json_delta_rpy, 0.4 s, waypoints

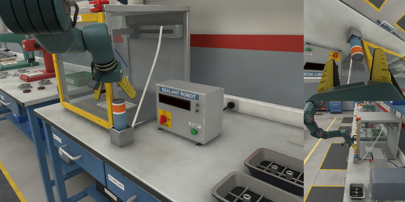R 49 372 201, 7 46 -89, -99 11 -1, 92. Base. Camera 165 -413 443, 1 95 -32, 100 -2 -5

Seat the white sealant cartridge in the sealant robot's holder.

{"arm": {"position": {"x": 3.8, "y": -48.8, "z": 52.4}, "rotation": {"roll": -0.1, "pitch": -0.1, "yaw": -0.1}}, "base": {"forward": -0.3, "left": 0.2, "turn_left": 0.0}}
